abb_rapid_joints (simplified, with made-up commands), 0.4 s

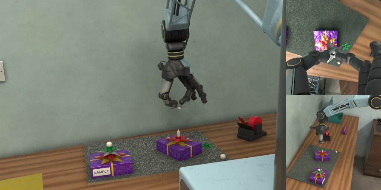R joints -11 49 -16 77 12 53 62, 873 1 185, 4 -5 -100, 36 -93 6, 12, tips 0 -21 158, 30 103 172, 0 15 161, -30 102 172. Torso joints 523. Camera -253 371 509, 95 -20 -23, -21 -98 -5
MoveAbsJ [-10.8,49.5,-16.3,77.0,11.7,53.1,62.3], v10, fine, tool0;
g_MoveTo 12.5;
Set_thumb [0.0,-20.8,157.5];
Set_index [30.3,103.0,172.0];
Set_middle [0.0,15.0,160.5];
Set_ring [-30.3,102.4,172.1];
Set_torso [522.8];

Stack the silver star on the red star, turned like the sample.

MoveAbsJ [-14.5,49.3,-20.8,79.6,15.3,53.7,78.6], v60, fine, tool0;
g_MoveTo 0.0;
Set_thumb [0.0,-18.8,156.5];
Set_index [30.3,103.8,172.4];
Set_middle [0.0,10.7,158.5];
Set_ring [-30.3,102.5,172.0];
